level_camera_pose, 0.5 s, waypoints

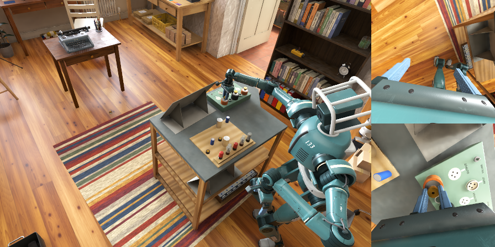R 369 1167 1484, 0 100 0, -40 0 92, 26. L 411 1074 571, 0 100 0, 1 0 100, 110. Base. Camera 1282, 4 70 71, 100 -5 0
R592792621500600500460500592026 L603768393500600500501500600110 B500500500

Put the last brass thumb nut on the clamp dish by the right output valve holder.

R592792621500600500475500597040 L603768393500600499501501600110
